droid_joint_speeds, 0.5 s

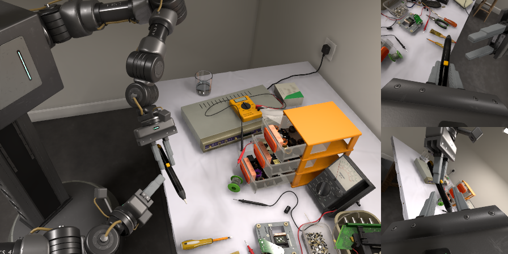R joints 72 22 -92 72 -6 40 -172, 616 46 966, -3 99 -10, 50 10 86, 40. L joints 104 33 -116 117 -40 -30 -45, 593 125 952, 59 -34 -73, -50 -87 0, 21. Torso joints 700. Camera 960 -313 1649, -39 60 -70, 84 54 -1

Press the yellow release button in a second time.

[-0.03, -0.16, -0.57, -0.34, 1.13, 0.24, -0.01, 0.64, 0.00, 0.00, 0.00, 0.00, 0.00, 0.00, 0.00, 1.00, 0.001]
